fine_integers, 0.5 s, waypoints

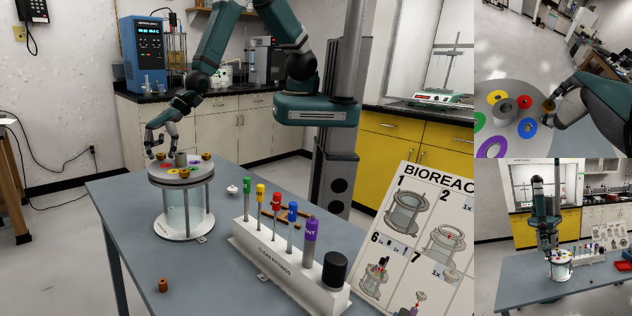R 484 363 203, -6 28 -96, 95 31 3, 23, tips 14 20 124, 16 73 126, 7 45 65. Base. Camera 206 1105 478, 7 -93 -35, -100 -8 1
48418,36312,20312,-17088,-23645,-2873,2345,1377,2009,12385,1590,7258,12612,694,4452,6545,0,0,0

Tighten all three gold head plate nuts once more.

48402,36293,20370,-17077,-23640,-2885,2160,1421,2099,12380,1490,7258,12512,573,4365,7386,7,0,-5
